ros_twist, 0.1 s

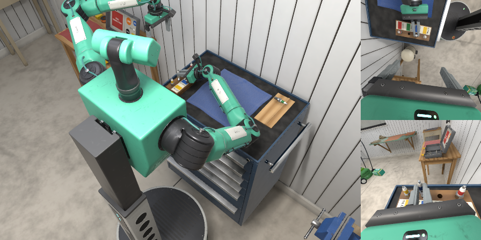R 526 257 1048, -17 90 -41, 98 19 0, 11. L 488 336 1284, -1 0 -100, -100 1 1, 110. Base. Camera -299 -613 2175, 41 46 -79, 68 -73 -7

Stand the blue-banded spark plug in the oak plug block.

right_twist: {linear: {x: 0.002, y: 0.001, z: -0.052}, angular: {x: 0.00, y: 0.00, z: 0.00}}
right_gripper: {position: 0.000}
left_twist: {linear: {x: 0.000, y: 0.000, z: 0.000}, angular: {x: 0.00, y: 0.00, z: 0.00}}
left_gripper: {position: 0.110}
cmd_vel: {linear: {x: 0.000, y: 0.000}, angular: {z: 0.00}}
